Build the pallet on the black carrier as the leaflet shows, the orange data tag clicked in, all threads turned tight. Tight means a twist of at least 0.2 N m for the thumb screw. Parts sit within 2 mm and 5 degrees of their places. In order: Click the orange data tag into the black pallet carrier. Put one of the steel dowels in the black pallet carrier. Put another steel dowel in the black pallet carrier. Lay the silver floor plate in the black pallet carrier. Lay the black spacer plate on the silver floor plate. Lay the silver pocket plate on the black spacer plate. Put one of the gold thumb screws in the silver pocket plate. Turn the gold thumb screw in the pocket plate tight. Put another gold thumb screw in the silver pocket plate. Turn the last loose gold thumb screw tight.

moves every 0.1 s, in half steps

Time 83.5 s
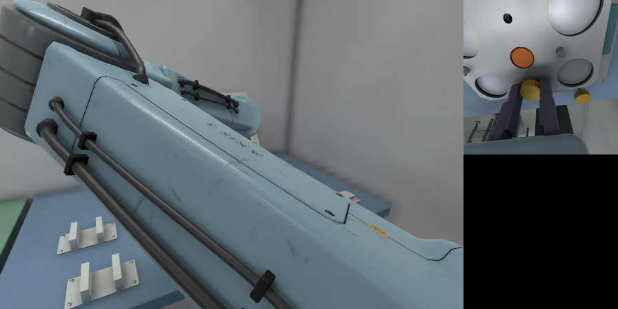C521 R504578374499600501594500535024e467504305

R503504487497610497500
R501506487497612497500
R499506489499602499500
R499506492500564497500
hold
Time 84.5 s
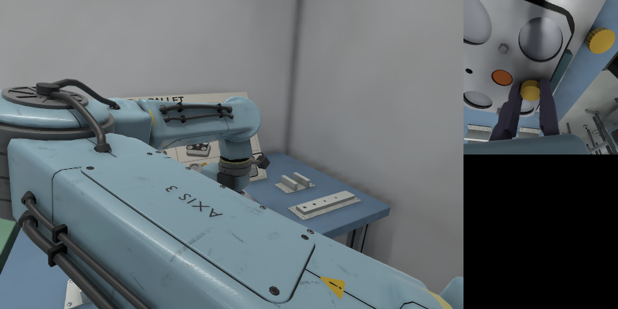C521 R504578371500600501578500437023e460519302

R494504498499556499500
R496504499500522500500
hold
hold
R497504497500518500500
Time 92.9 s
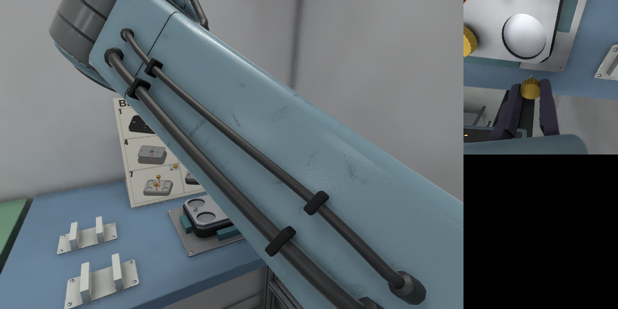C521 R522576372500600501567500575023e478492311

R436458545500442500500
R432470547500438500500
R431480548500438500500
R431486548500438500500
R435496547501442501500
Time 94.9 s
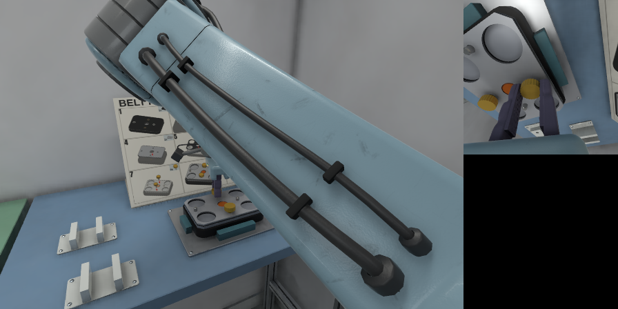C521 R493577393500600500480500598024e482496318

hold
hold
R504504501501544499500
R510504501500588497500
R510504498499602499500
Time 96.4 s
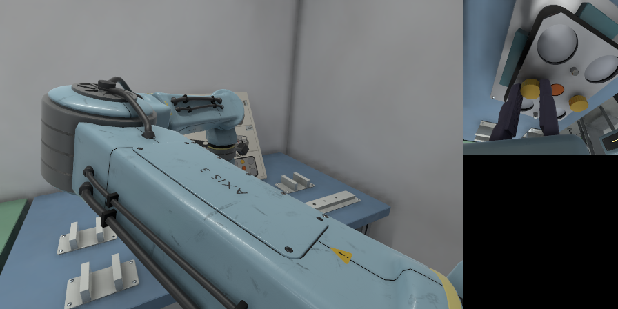C521 R496576388499600500587501452026e466521312

hold
hold
R499502501500492500500
R504500504500452500500
R509500508499410501500
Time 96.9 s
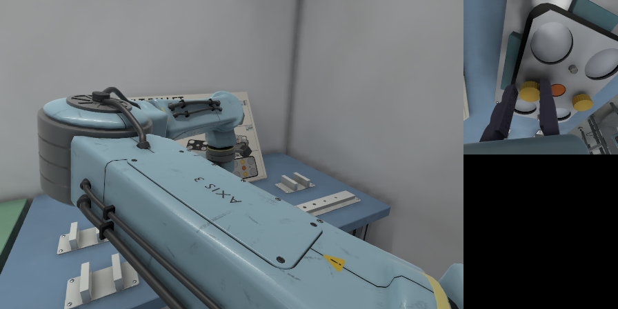C521 R496577388500600500590500457031e466521312

R506498511500390503500
R501498514501388501500e525456514
R497498513501390501500e523464513
R495500514500388503500
R492498512500388500500
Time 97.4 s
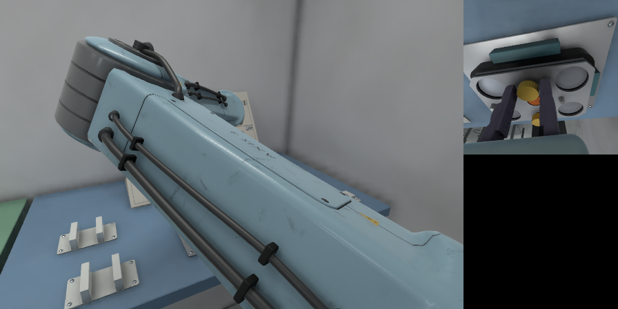C521 R497577392499600500582500558031e473508316

R488498511500388500500
R486498507500388503500
R488498505500388503500
R486498501501388501500e524470506
R484500500500388500500
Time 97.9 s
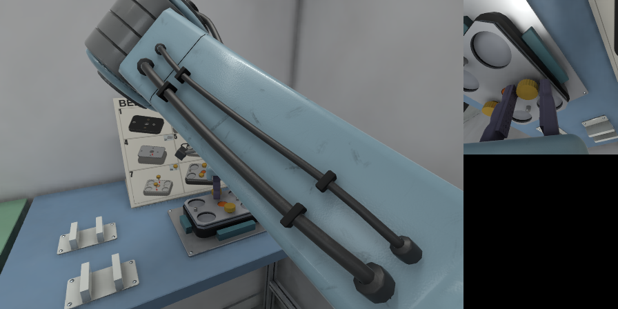C521 R493577394499600501488499599031e481497318

R486500495500388500500
R488498492501390501500
R489498488501388501500
R492500488500388500500
R495500488500388500500
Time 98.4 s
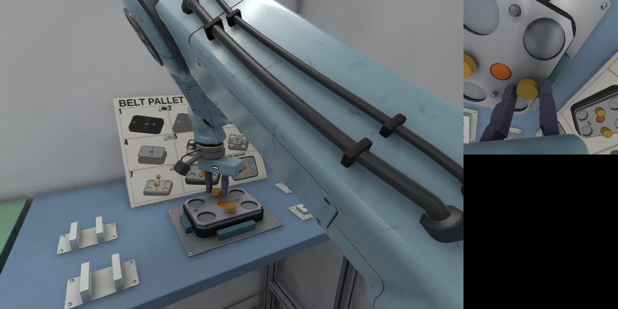C521 R490577391500600500406500535031e490488319

R496498486500390500500e530472502
R500498484500390500500e531472504
R505500486500390500500e537474506
R509500490501388501500e543476509
R509500490500388503500e545478510
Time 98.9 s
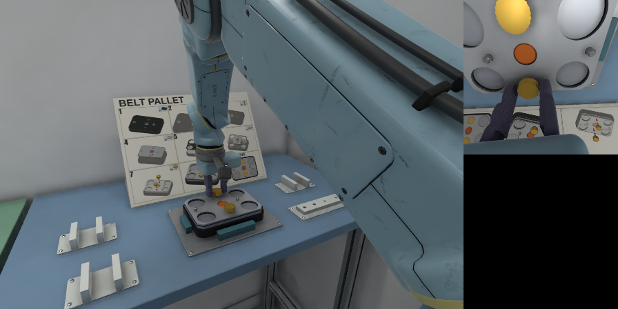C521 R490577388500600500425500434031e501480321

R511498491500390500500
R514498493500390500500
R515500498500388500500
R517500502501390501500
R516498503500388503500
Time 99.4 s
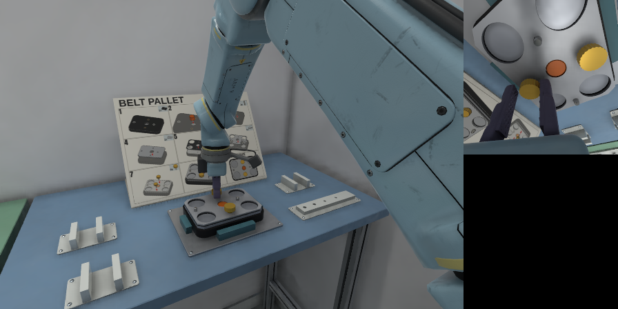C521 R494577386500600500522500402031e514476325

R513498506499388501500
R509500511500390500500
R505502512501396501469e532508518
R503500508501436501500
R502500504500478500500
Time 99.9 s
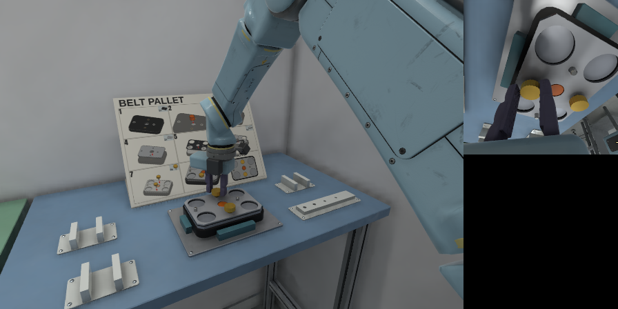C521 R496577388500600501591501458024e523477329

R500500500
hold
hold
hold
hold
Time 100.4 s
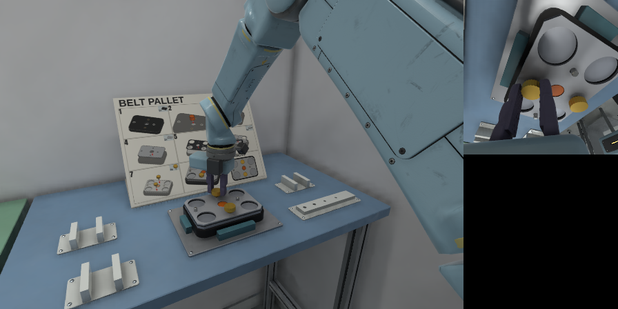C521 R496577389500600500591500460023e524477329

R497500495500548500500
R493500493499596499500
R490500494499612499500
R488500495500610500500
R486502498500614500500
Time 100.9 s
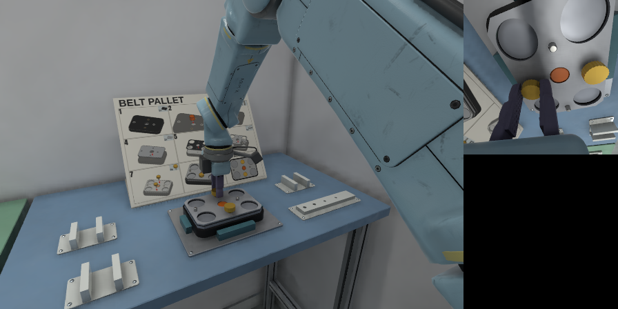C521 R494577387500600500526500403023e516477326

R484502500500614500500e448508483
R485502505499612499500e445514484
R485502508499612499500
R486502509500612500500
R488502513500612500500
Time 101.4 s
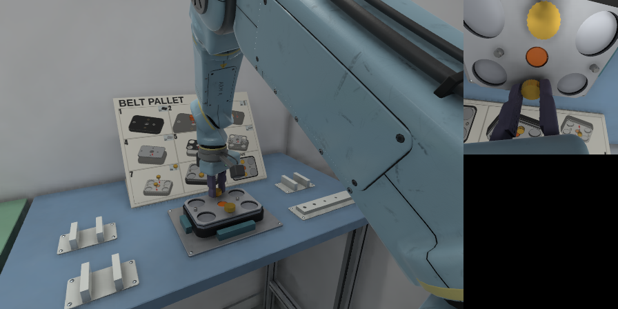C521 R492577387500600500435500424023e503479322

R490502515500614500500
R494502516501612499500
R497504516501610499500e456532493
R501504517500612500500e456534493
R504504517500612500500
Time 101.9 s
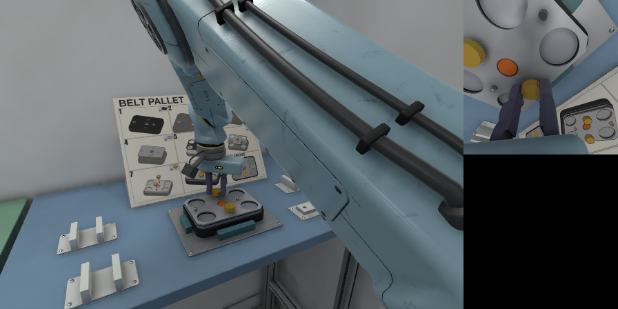C521 R490577390499600500406499533023e491486319

R505504515500612497500
R509504514500612497500
R512504511500612497500
R515504508500610497500
R514506505500612497500e467542495
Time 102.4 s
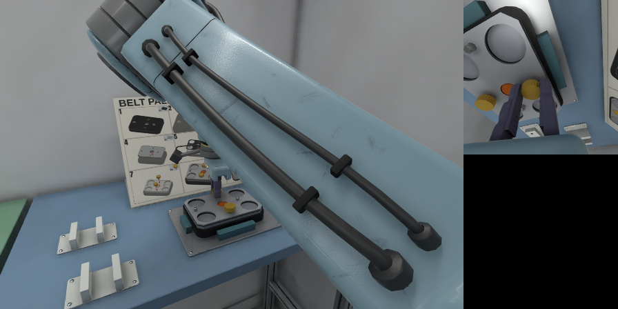C521 R492577392499600501484499599023e482495317

R516506500499614499500e466546494
R515506498499614499500
R514506496497612497500
R512506492497612497500
R511506491499612499500
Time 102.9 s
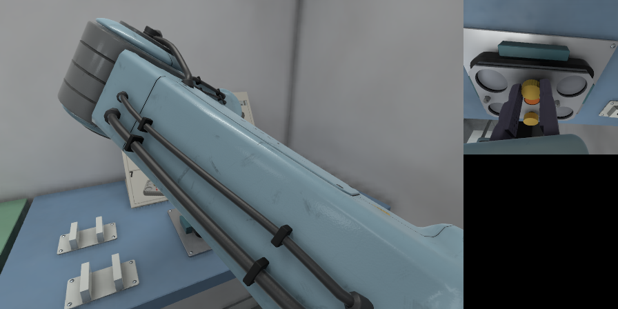C521 R495577392499600501580500560023e474506315

R508506488499614499500
R506506487497612497500e471554490
R503508487497604497510
R499506492500564497508
R498506496499522499500
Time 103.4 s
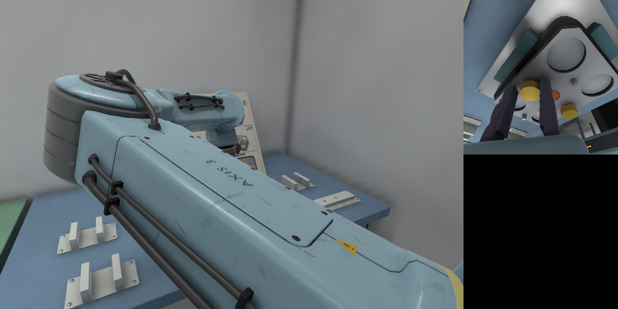C521 R496577389500600501598500482031e468517313

hold
R500502500500492500500
R503502505500452500500
R506500511500410500500
R504500514501390501500
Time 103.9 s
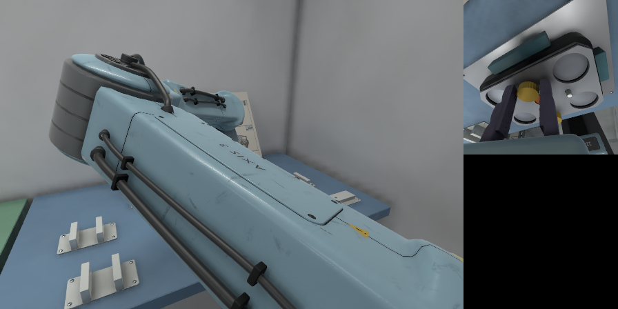C521 R497577391500600500596500528031e470513314

R495498514500388503500e526462513
R489498512499388501500e526464513
R489500509501388501500e528460511
R488498508501386501500e529460510
R486498507500388500500e529466510
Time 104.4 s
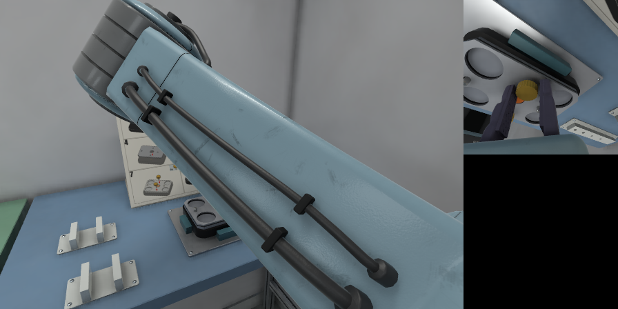C521 R494577394500600501520499598031e478502317

R485498502500388500500e529466507
R486498498500388503500e529466507
R486498495500388503500
R488500492500388500500
R489500488500388500500
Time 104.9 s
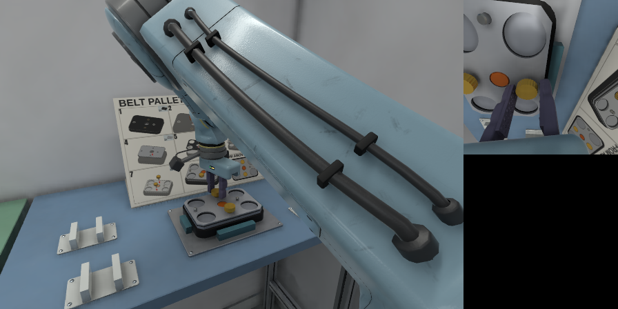C521 R490577392500600500423500564031e486492319

R492498488500388500500
R496498486501390501500
R498500485501390501500
R502500486500388500500e534474504
R503500487500388500500e534476506
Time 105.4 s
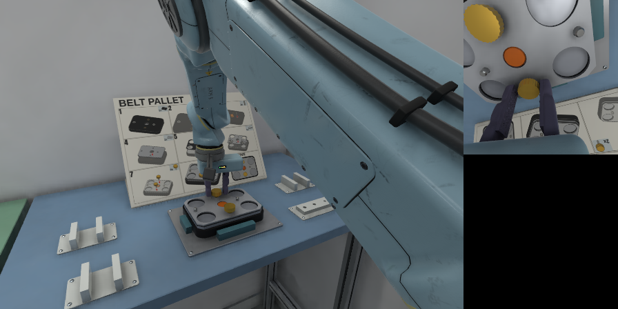C521 R490577389500600500404500473031e496483320

R506498487500388500500e542476507
R511498488501386501500e545476510
R512500492500388503500
R512498495500388500500
R515500498500390500500
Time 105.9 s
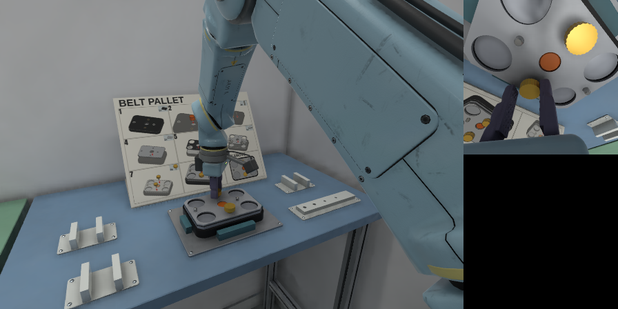C521 R493577386500600500490500401031e508477323

R516500500501388501500
R516500503501388501500
R513498506500390500500
R509500511500388500500e539506519
R508500512499396501469e532508518
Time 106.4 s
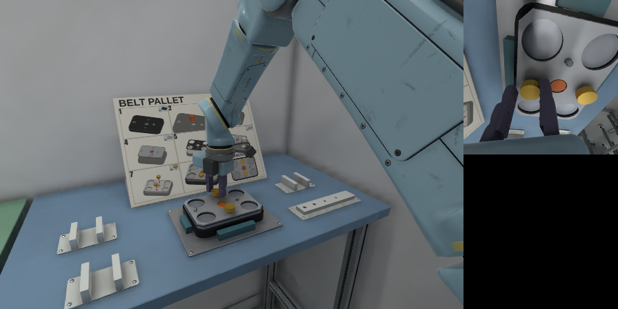C521 R496577388500600500582500443031e521477328

R503500508499436501500e522506511
hold
R500500500500498500500
hold
hold
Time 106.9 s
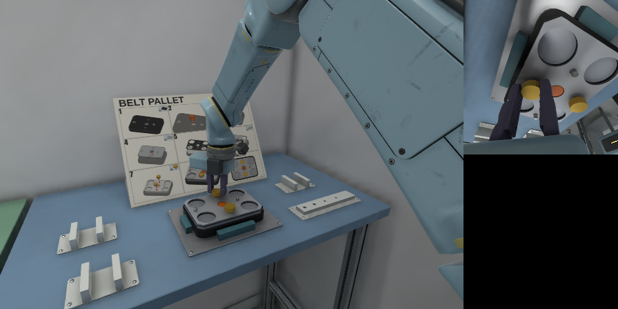C521 R496577389500600500591500460024e524478330

hold
hold
R496502496500548500500
R491502492500596500500
R488502492500610500500
R486502495500612500500
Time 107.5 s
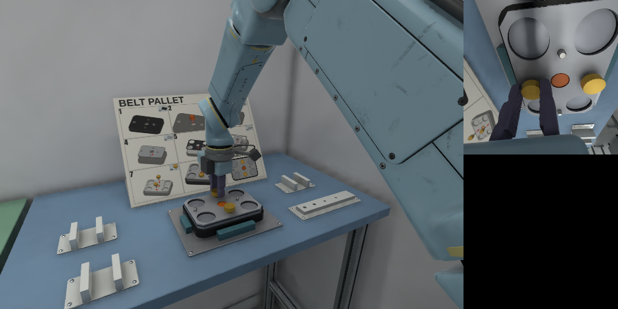C521 R495577387499600500546500411024e518477327

R486502498499614499500
R485502502499612499500e448510483
R485502505499612499500
R485504508501614499500
R487504512501612499500
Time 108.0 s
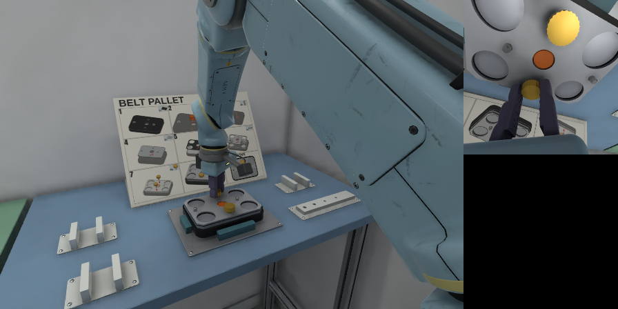C521 R492577387500600500452500412023e505478322

R488504513500612500500
R491504516500614500500
R494504519500614500500e451530492
R497504519500612500500
R501504520501612499500
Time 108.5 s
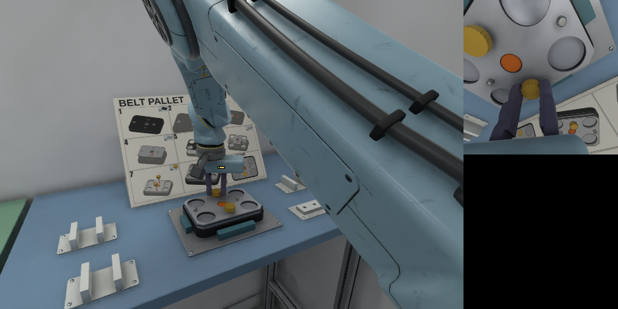C521 R490577390500600500401500512023e493485319

R504504517501612499500
R508506515501614499500
R509506514501612499500
R512506511499612499500e466540496
R512506508499614499500e464544495
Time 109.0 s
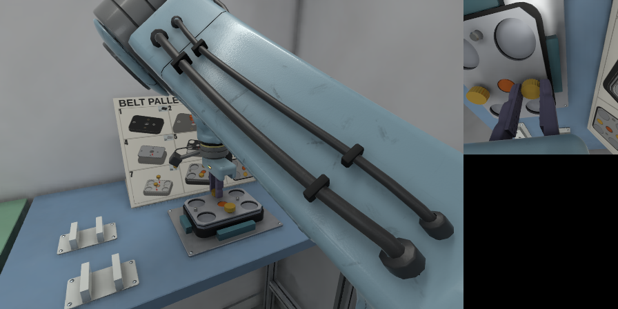C521 R492577392499600500454500589023e484493318

R514506505500612497500
R514506502500612497500
R514506499500614497500
R512506495500614497500
R512508492498614496500e467550492
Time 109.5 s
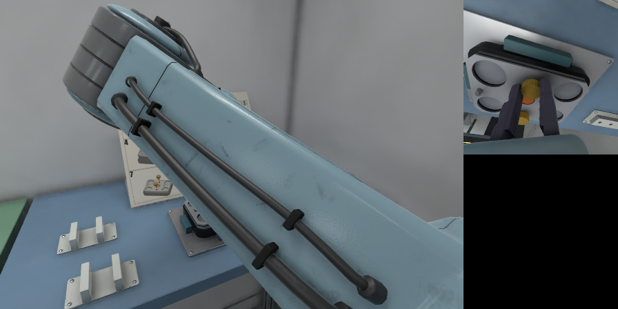C521 R495577392499600501564500577023e476503316

R509508490497614497500e468552491
R508508488499614499500e470552489
R505508488500612497500
R502508489500606497510
R499508492499566499508
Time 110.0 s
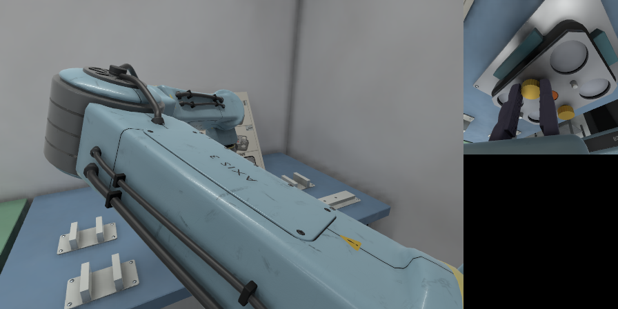C521 R496577389499600501599501486027e469515313

R498508496499524499500
hold
R500500500500492500500
R503500505500452500500
R505500512501410501500
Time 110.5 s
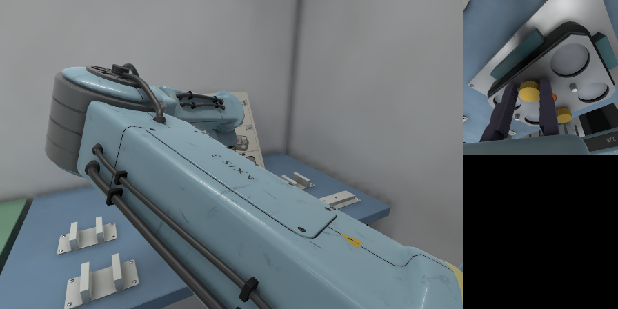C521 R497578390500600500600500507031e469515314

R501498514501390501500e525456511
R497498513501388501500e526460513
R492498512499388501500e528462511
R491498510499388501500
R486500507501388501500
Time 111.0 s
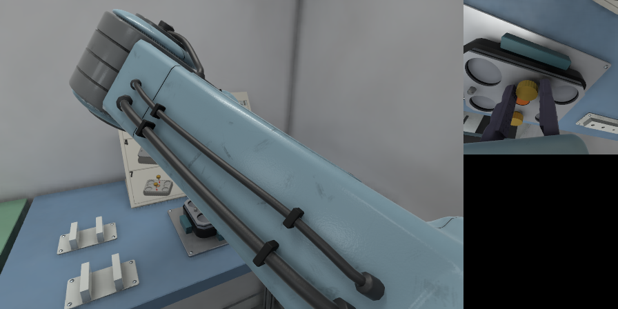C521 R495578393500600500550500586031e476504317

R485498505501388501500
R485498502500388500500
R487500499500388500500
R486500495499388501500e526470504
R485498492499388501500e524472503
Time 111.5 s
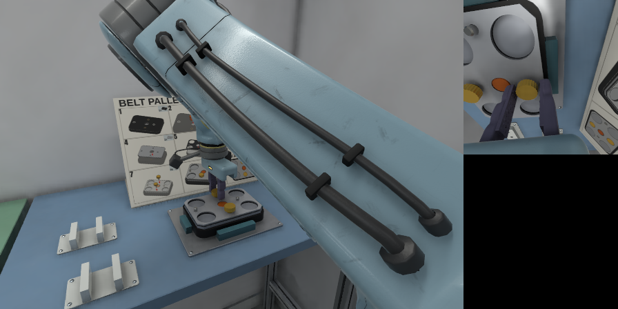C521 R491578393500600500439500579031e484494319

R488498489501390501500
R492498488501388501500
R496498486500388500500
R499500486500388500500
R502500486501390501500
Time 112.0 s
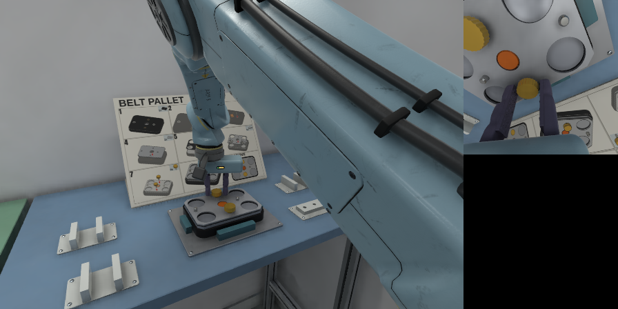C521 R490578389500600500401500483031e494485320

R505500486500390500500
R506498487500388500500e537478506
R509498490499388501500e539480508
R512500492500388500500
R514500493501388501500
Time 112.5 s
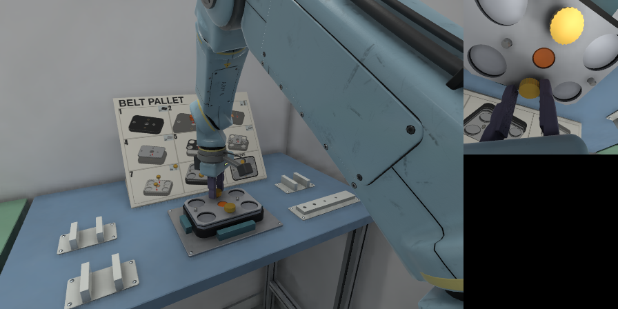C521 R492578386500600500469500405031e505479322

R514500496500388503500
R516498500500388500500
R516498503500390500500
R513500506500388503500
R511500512500390503500
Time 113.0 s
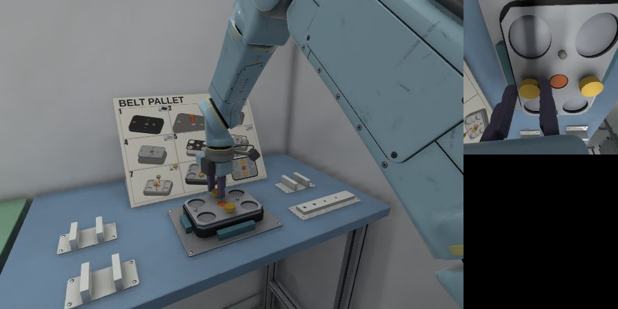C521 R495577387500600500561500421031e519477327

R507500514500396500469e531508517
R503500508500436500500
hold
R500500500500498500500
hold
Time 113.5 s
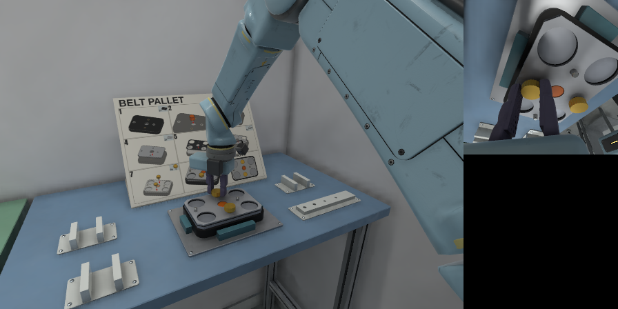C521 R496577389500600500592500460024e523478330

hold
hold
hold
R496500496500548500500
R493500493500596500500
R490500494500610500500
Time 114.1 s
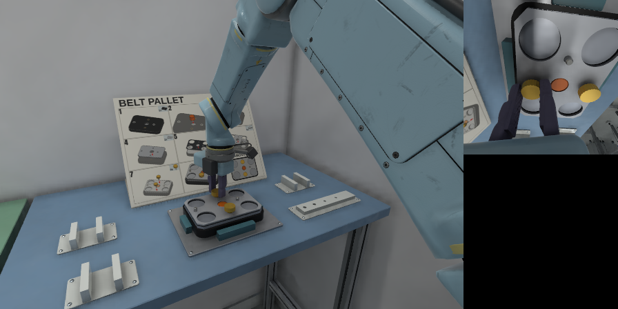C521 R495577387499600500563500423024e520477328

R488502495499612499500
R486502498499614499500
R485502502500614497500e445508481
R485502505500612497500e444512482
R485502508500612500500e451516486
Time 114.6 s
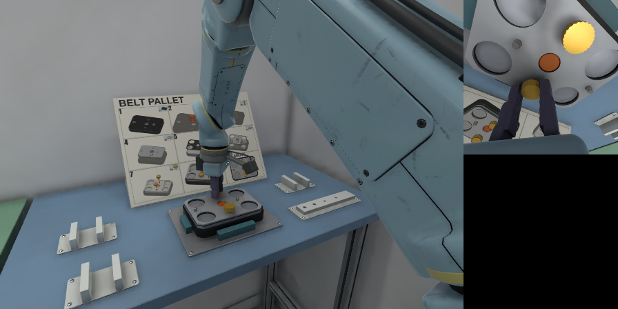C521 R493577387500600500461500408024e508478323

R487502512500612500500
R488502513500612500500
R491504516500612500500
R494504516500612500500
R497504519501612499500
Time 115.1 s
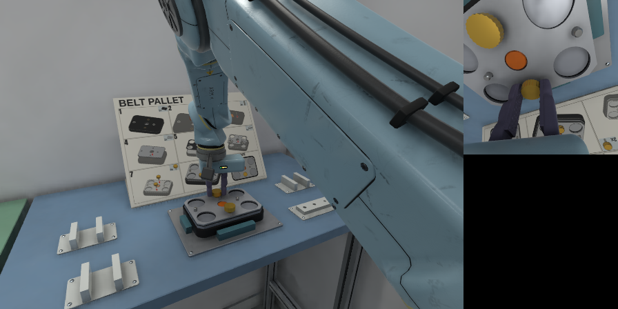C521 R490577389500600500402500480024e496483320

R500504518501612499500e454534494
R504504517500614500500e457536494
R508504515500612500500
R509504514500610497500
R512506511500614497500
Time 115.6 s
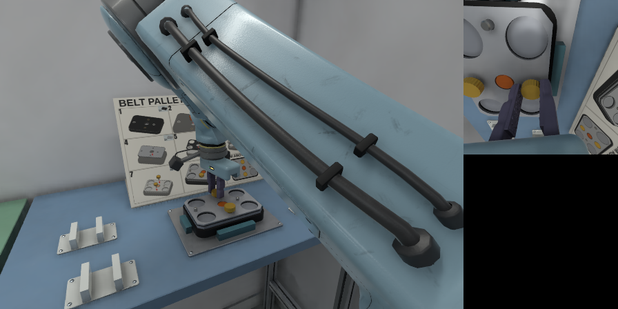C521 R491577392500600500435500576024e485492318

R515506508500614497500
R514506505500614497500
R516506500500614497500e466544494
R515506498499612499500e466546494
R514506493499612499500
